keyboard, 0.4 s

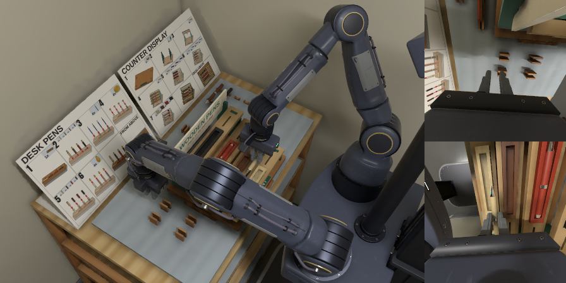R 147 1089 777, 0 100 0, -84 0 54, 12. L -179 1114 664, 0 100 0, 84 0 -54, 18. Base. Camera 2058, 0 79 61, 100 -1 0

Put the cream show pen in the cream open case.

R> a15 f31 s50 x12 L> s1
